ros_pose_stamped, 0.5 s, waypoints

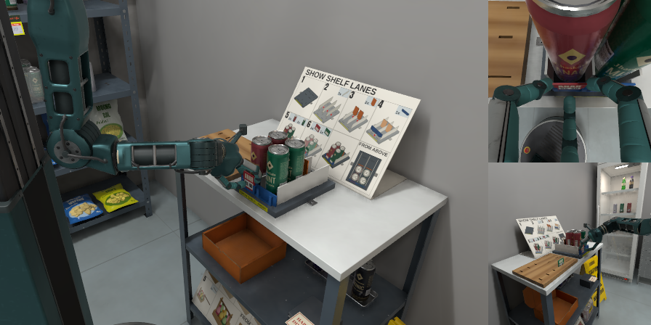R 410 136 61, 53 35 -78, 17 -94 -30, 37, tips 0 -35 153, 30 18 153, -9 5 153. Base. Camera 315 -748 600, 9 87 -48, 100 -10 2
pose: {position: {x: 0.4102, y: 0.1356, z: 0.0610}, orientation: {x: -0.941, y: -0.037, z: -0.287, w: 0.173}}
gripper: {position: 0.0374}
thumb: {thumb_x: 0.0000, thumb_y: -0.0351, thumb_z: 0.1529}
index: {index_x: 0.0304, index_y: 0.0176, index_z: 0.1532}
middle: {middle_x: -0.0093, middle_y: 0.0054, middle_z: 0.1528}
base: {forward: 0.0000, left: 0.0000, turn_left: 0.000}

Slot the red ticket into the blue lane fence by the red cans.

pose: {position: {x: 0.4103, y: 0.1354, z: 0.0613}, orientation: {x: -0.941, y: -0.036, z: -0.287, w: 0.173}}
gripper: {position: 0.0491}
thumb: {thumb_x: 0.0000, thumb_y: -0.0441, thumb_z: 0.1528}
index: {index_x: 0.0366, index_y: 0.0210, index_z: 0.1527}
middle: {middle_x: -0.0094, middle_y: 0.0050, middle_z: 0.1528}
base: {forward: 0.0008, left: 0.0000, turn_left: 0.000}
